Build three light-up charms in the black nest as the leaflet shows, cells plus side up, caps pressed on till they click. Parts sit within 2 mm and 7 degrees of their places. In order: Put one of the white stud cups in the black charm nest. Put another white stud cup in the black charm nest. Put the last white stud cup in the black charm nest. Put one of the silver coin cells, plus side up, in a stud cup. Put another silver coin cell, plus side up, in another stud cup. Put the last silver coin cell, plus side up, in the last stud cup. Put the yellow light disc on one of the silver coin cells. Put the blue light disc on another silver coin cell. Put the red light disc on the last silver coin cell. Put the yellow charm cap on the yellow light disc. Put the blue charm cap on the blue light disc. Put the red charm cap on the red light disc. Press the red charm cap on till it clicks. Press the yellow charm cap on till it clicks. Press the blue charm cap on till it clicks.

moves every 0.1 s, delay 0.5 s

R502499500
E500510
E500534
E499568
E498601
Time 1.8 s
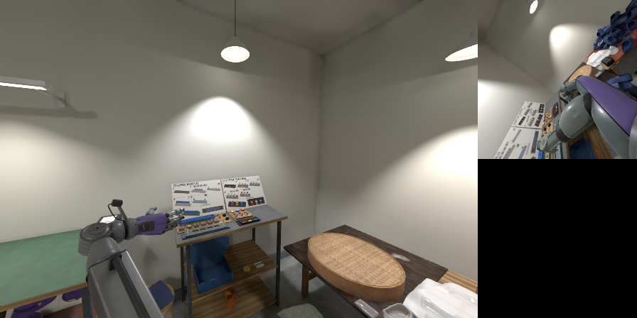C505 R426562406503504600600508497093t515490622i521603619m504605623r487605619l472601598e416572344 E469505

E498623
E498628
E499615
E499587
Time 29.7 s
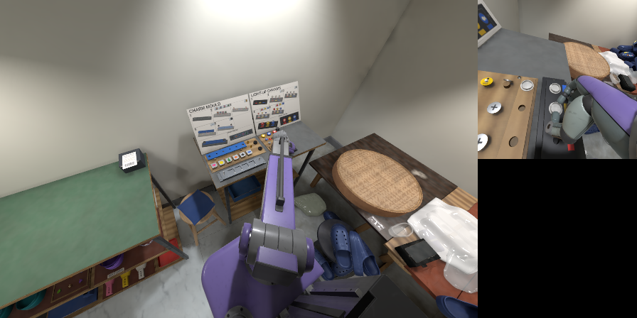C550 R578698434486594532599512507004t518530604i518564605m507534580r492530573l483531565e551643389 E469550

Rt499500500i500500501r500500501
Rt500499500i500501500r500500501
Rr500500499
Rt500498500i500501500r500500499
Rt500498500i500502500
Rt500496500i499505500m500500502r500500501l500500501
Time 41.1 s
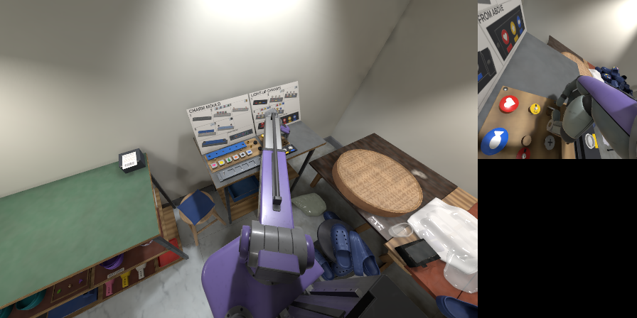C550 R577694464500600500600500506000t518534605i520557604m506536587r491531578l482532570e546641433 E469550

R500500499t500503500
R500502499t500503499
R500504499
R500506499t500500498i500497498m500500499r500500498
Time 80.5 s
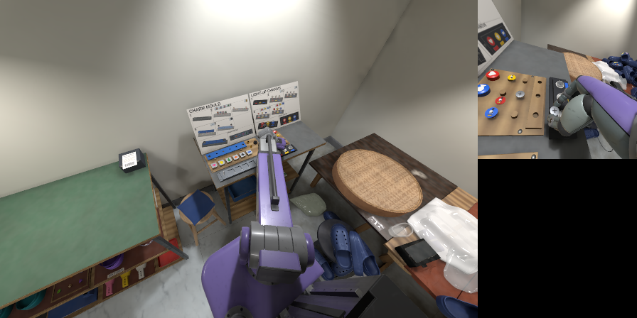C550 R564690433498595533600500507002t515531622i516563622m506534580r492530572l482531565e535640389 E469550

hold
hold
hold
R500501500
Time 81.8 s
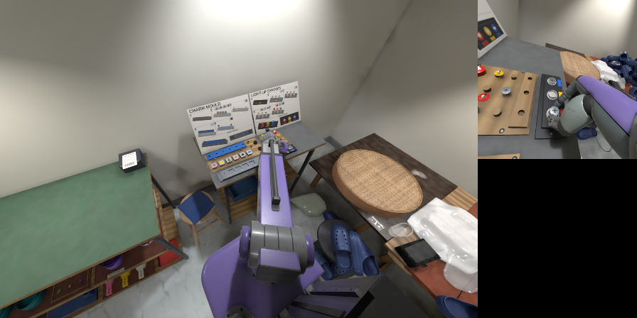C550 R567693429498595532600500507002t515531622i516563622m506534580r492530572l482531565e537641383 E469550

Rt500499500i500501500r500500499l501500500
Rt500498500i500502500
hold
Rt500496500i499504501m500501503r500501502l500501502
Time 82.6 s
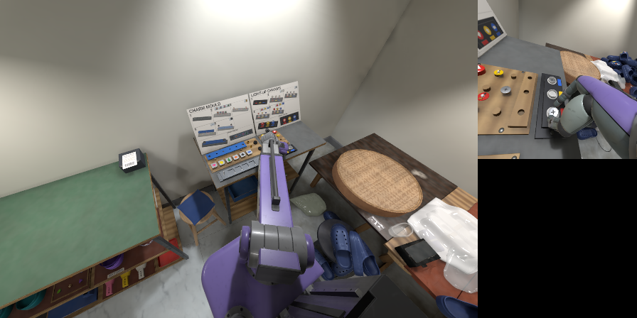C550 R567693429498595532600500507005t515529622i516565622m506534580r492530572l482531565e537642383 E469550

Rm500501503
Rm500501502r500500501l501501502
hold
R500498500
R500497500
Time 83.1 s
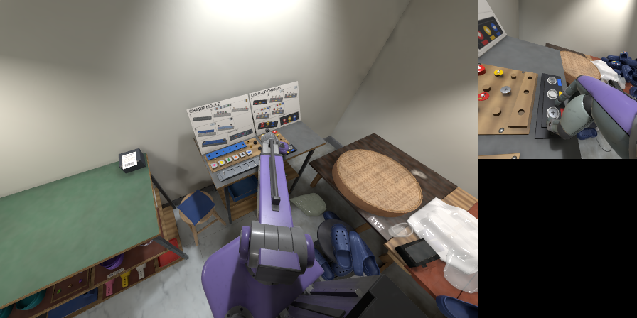C550 R567693429498595532600500507013t515525622i515570623m506535584r492531577l482532569e537642383 E469550

R500495500
R500493501
R499492508
R499494518
R498496533501500500500
R497498546
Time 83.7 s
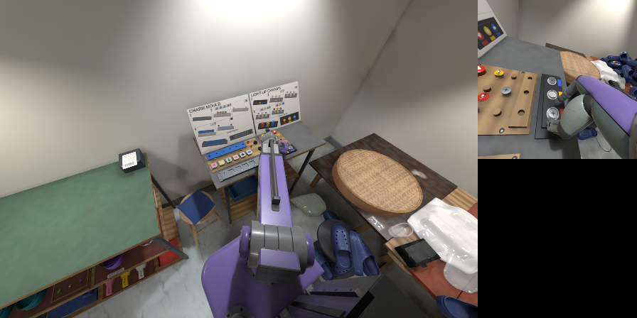C550 R567693429498595532600500507013t515525622i515570623m506536586r492531578l482532571e537641383 E469550

R497499552
R497501551501500500500
R498503541
R498505528
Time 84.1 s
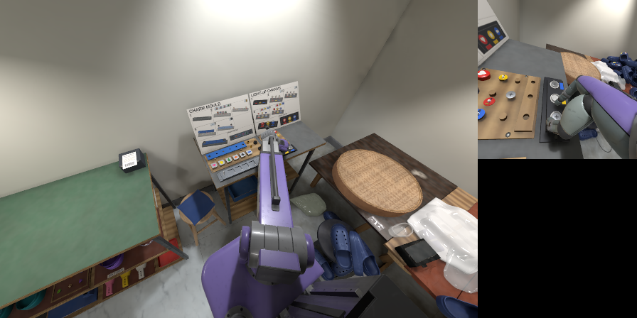C550 R566690433498595532600500506013t515525622i515570623m506536586r492531578l482532571e537640386 E469550

R499505515
R499503506
R500502501
hold
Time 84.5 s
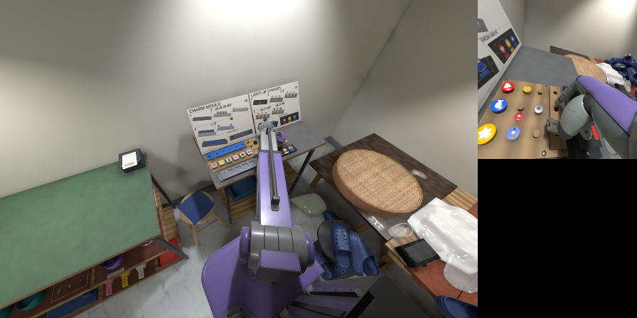C550 R565691452498594533600500506013t515525622i515570623m506536586r492531578l482532571e537640403 E469550

hold
hold
R500502500
R500505500
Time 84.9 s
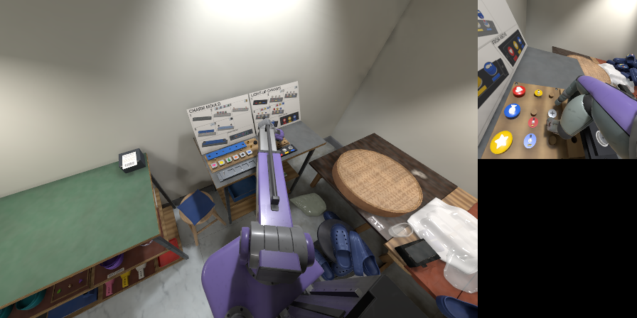C550 R565693458498594533600500506013t515525622i515570623m506536586r492531578l482532571e536642411 E469550

R500507500
R499506499
R499505499
hold
R500501500
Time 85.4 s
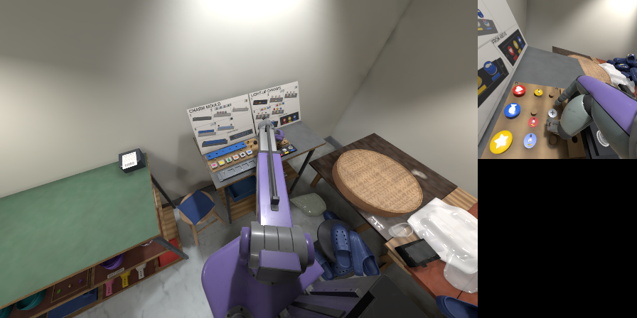C550 R565693458498594533600500506013t515525622i515570623m506536586r492531578l482532571e536643411 E469550

hold
Rt500504500i500493499
Rt500505500i501492499
hold
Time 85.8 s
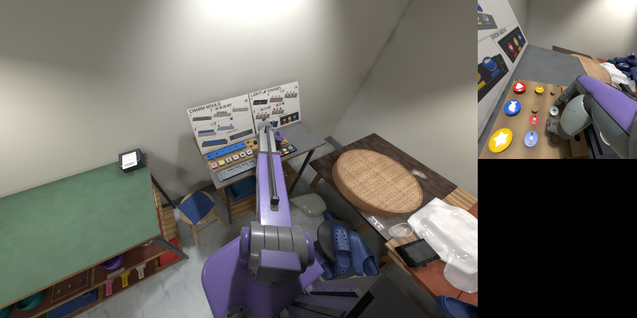C550 R565696458498594533600500506013t515525622i515570623m506536586r492531578l482532571e536645411 E469550

Rt500504500i500499500
Rt500504500i499505501
Rt500504500
Rt500505500
Rt500505500i500501500
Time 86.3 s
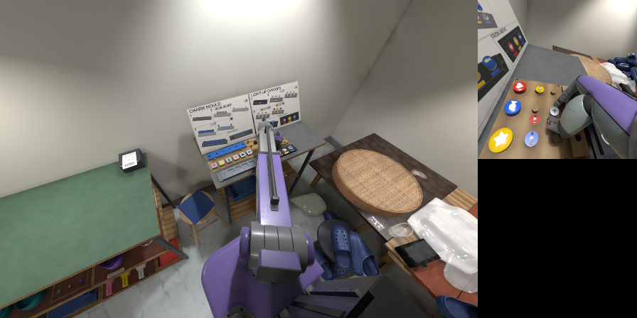C550 R565696458498594533600500506007t515528622i515564622m506536586r492531578l482532571e536645411 E469550

Rt500504500
Rt500504500
Rt500501499i500497500
Rt501502499i501495500m500499498r500499497l501499498
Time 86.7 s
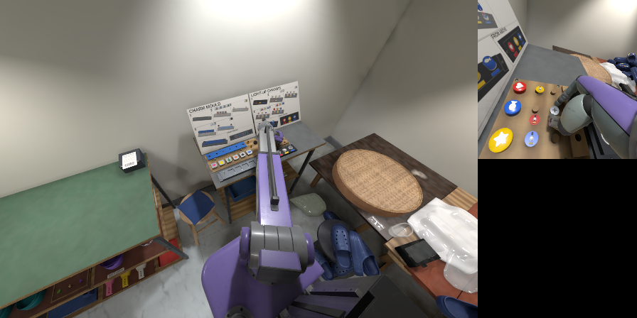C550 R565696458498594533600500506004t515533622i515568623m506536586r492531578l482532571e536645411 E469550

Ri501494499m500499496r500499496l501499497
Rt501503499m500498496l501499497
Rt500504499m500499496r500499496l501500497
Ri500497500m500499497r500499496
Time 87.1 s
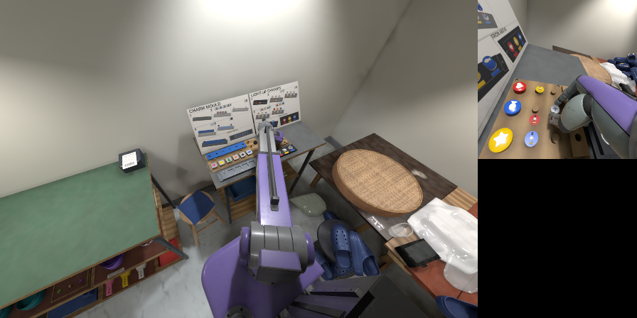C550 R565696458498594533600500506001t515537622i515569623m506536586r492531578l482532571e536645411 E469550

Rl501500498
hold
R500497499
R500493499
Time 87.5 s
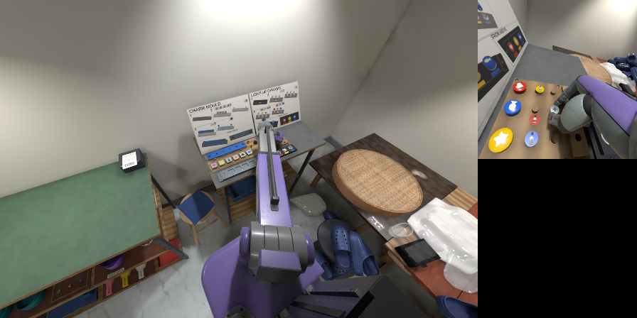C550 R565696458498594533600500506000t515536622i515567623m506535583r492531575l482531567e536645411 E469550

R501488498
R502485496
R506486488
R511489479
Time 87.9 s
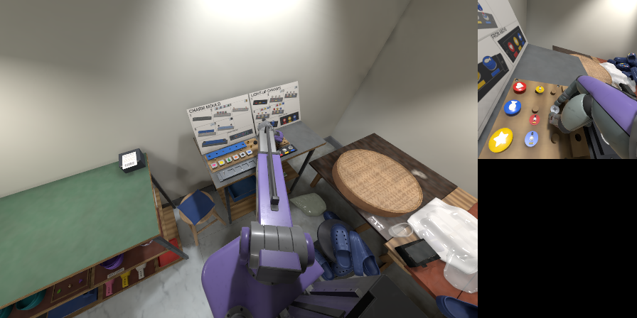C550 R565696458498594533600500506000t515536622i515567623m506534580r492530573l483531565e536645411 E469550

R517494467
R521497459
R522500456
R520500460
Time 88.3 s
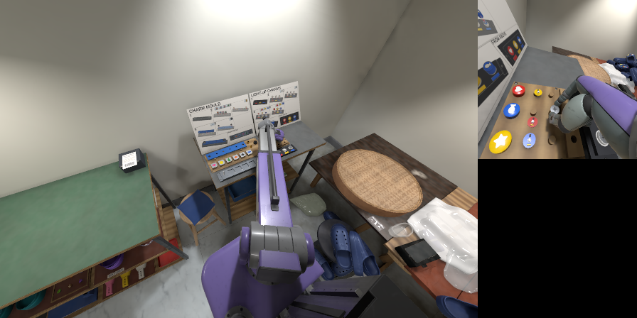C550 R565692457498594533600500506000t515536622i515567623m506534580r492530572l483531565e536642411 E469550

R515501471
R510502481
R504502491
R501502496
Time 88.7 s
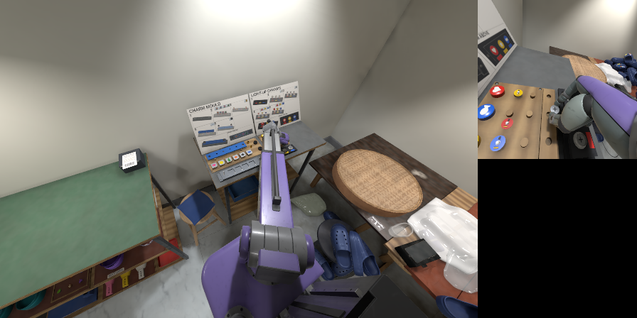C550 R571690445498594534600500507000t515536622i515567623m506534580r492530572l483531565e541640400 E469550

hold
hold
hold
R500501499
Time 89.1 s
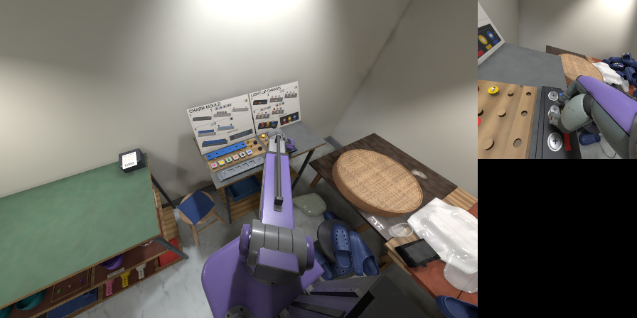C550 R577691435498594534600500507000t515536622i515567623m506534580r492530572l483531565e546640389 E469550

R500503499
R500504499
R500504500
hold
R500501500t500503499i500497500
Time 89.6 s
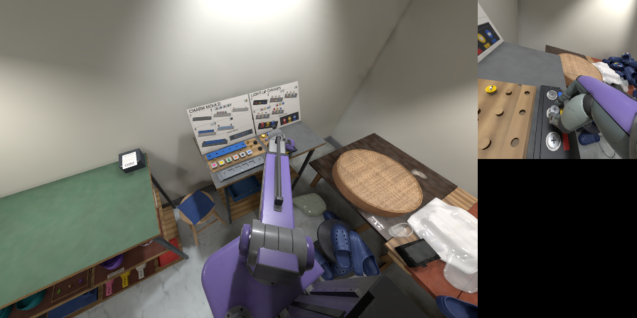C550 R577691434498594533600500506000t515536622i515567623m506534580r492530572l483531565e546640388 E469550

Rt500501500i500499500
Rt500499500i500501500r500500501l499500500
Rr500500499l499500500
Rt500499500i500501500r500500499l501500500
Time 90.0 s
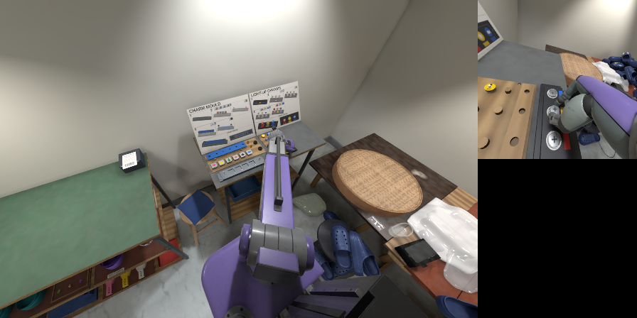C550 R577693434498594533600500506000t515536622i515567623m506534580r492530572l483531565e546642388 E469550

Rt500499500i500502500r500500499l501500500
Rt500497500i500504500
Rt500492500i500506500m500501502r500500502l500500502
Rt500491500i500504500m500501503r500501503
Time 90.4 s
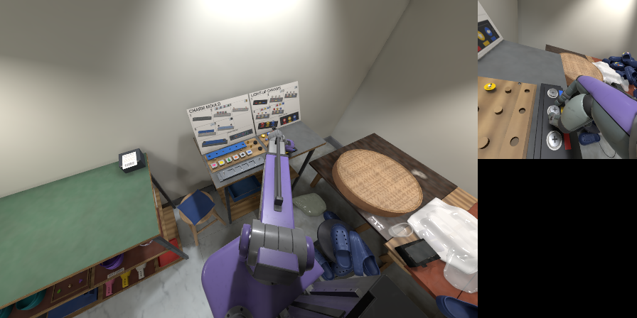C550 R577693434498594533600500506001t515535622i515568623m506534580r492530573l482531565e546642388 E469550

Ri500501500m500501503l500501502
Ri500498500m500501503r499501503l500501502
Rm500501503r499501503l500501504
Ri500498500l500501502
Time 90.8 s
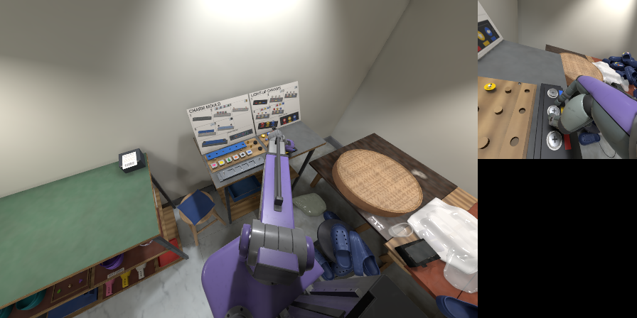C550 R577693434498594533600500506004t515533622i515570623m506534580r492530572l482531565e546642388 E469550

Rm500501502l500501502
Rl500501502
hold
hold
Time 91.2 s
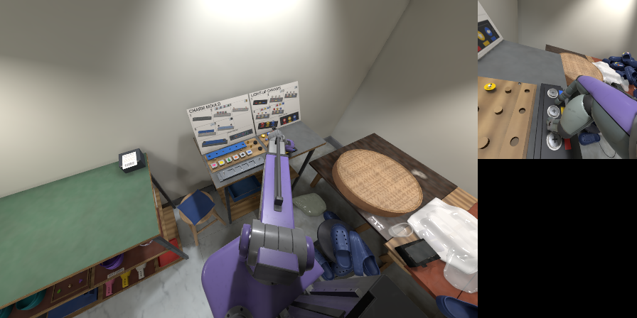C550 R577693434498594533600500506014t515525622i515572623m506535584r492531576l482532567e546642388 E469550

R500498500
R500497500
R500494501
R499492503
R498493511
R497495521
R496497535
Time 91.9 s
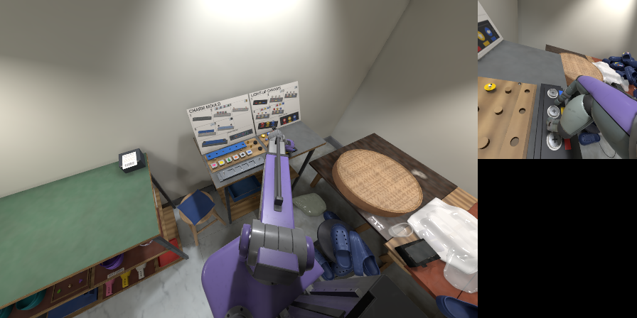C550 R577693434498594533600500506014t515525622i515571623m506537587r491532578l482533570e546642388 E469550

R494498547501500500500
R493499555
R494499557
R494500552
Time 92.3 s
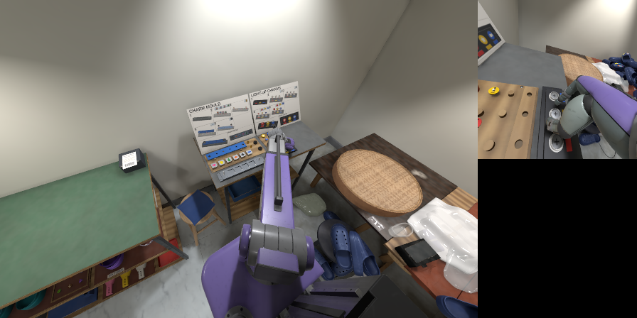C550 R577691437498594533600500506014t515525622i515571623m506537587r491532578l482533570e546640389 E469550

R495502544501499500500
R496504531
R498505519
R499505508501500500500
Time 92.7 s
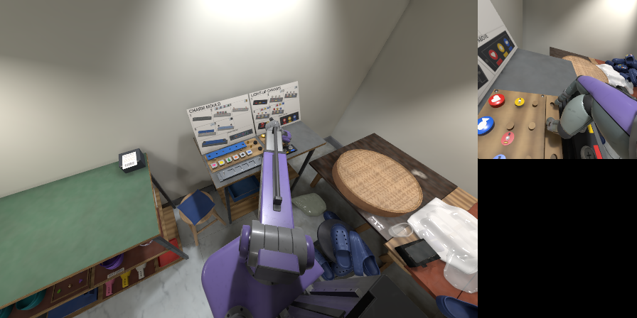C550 R574690454498594534600500506014t515525622i515571623m506537587r491532578l482533570e544640405 E469550

R500504502
hold
hold
hold
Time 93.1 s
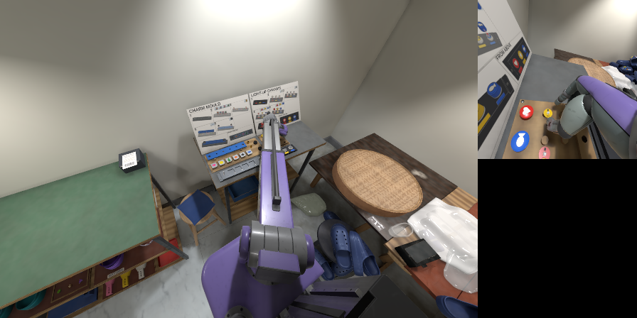C550 R573691470498594534600500507014t515525622i515571623m506537587r491532578l482533570e543641422 E469550

R500502499
R500506500
R500508500
R500507500
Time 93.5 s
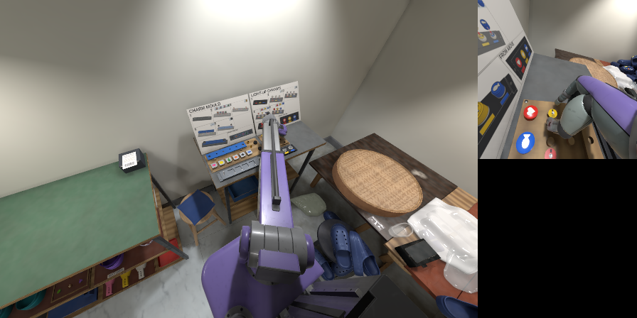C550 R572693471498594534600500507014t515525622i515571623m506537587r491532578l482533570e543643424 E469550

R500504499
R500503499
hold
hold
hold
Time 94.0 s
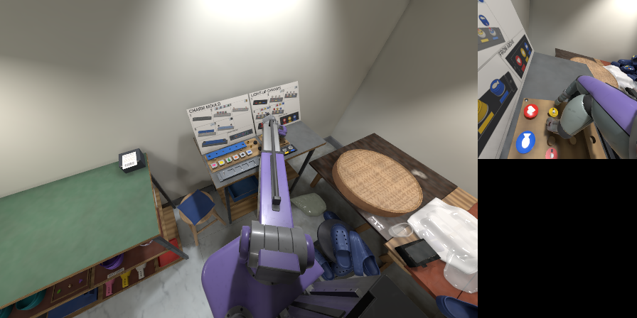C550 R572695472498594534600500507014t515525622i515571623m506537587r491532578l482533570e543645424 E469550

Rt500502500i500495500
Rt500506500i500492499
hold
Rt500505500i500495500
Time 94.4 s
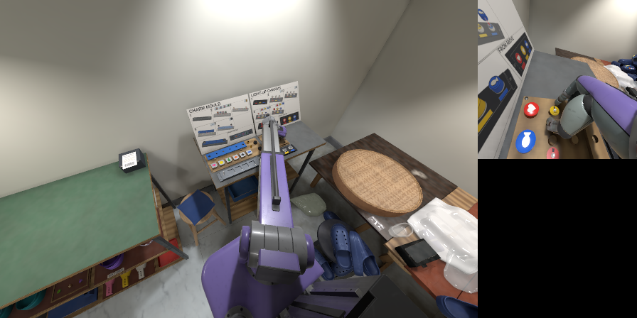C550 R572697472498594534600500507014t515525622i515571623m506537587r491532578l482533570e543646424 E469550

Rt500505500i500499500
Rt500501499i499503500
Rt500503499i500499500m500499498r500499498l501499499
Rm500498496r500499496l501499497
Rt500505499i500496499
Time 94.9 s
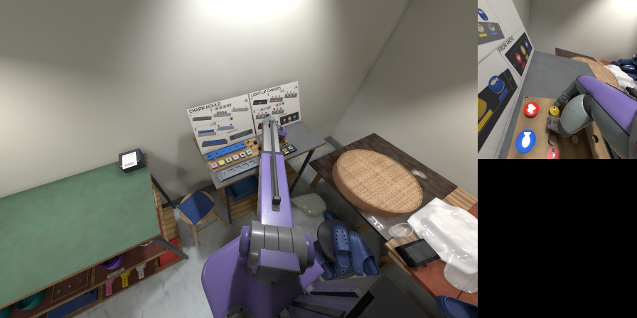C550 R572697471498594534600500507006t515529622i515564622m506537587r491532578l482533570e543646424 E469550

Rm500499496r500499496l501500497
Rr500499496
hold
R500497499m500499499
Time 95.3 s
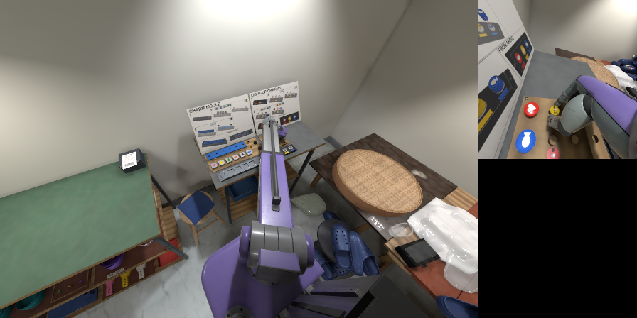C550 R572697471498594534600500507004t515532622i515565623m506536586r491531578l482532570e543646424 E469550

R500495499l501500500
R500490498
R500485497
R501483492
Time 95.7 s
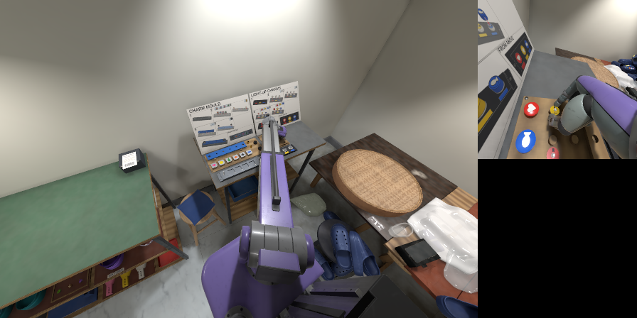C550 R572697471498594534600500507002t515533622i515564622m506535581r491530574l482532566e543646424 E469550

R502486483
R504492471
R505496458
R507498448
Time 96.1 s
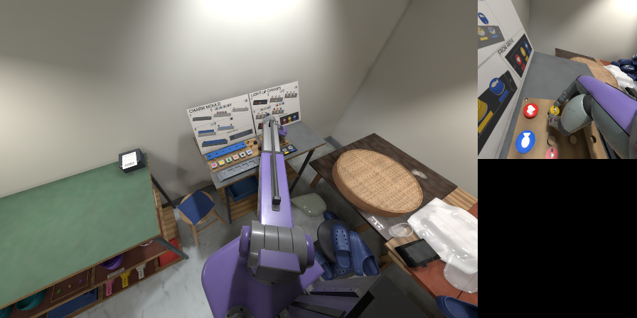C550 R572695471498594534600500507002t515533622i515564622m506534581r491530573l482531565e543645424 E469550

R507499442
R507500443
R506500450
R505501461
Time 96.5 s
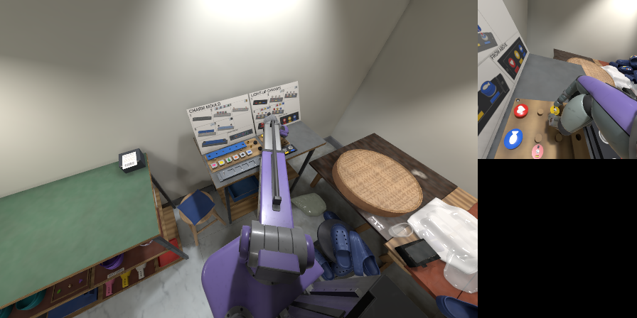C550 R573690464498594535600500507002t515533622i515564622m506534581r491530573l482531565e544641418 E469550

R503502474
R502502485
hold
R500501498
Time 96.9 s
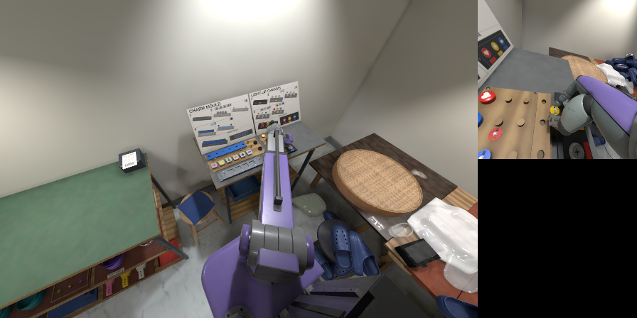C550 R576690443498594535600500507002t515533622i515564622m506534581r491530573l482531565e545640398 E469550

R500500500
hold
hold
R500501500
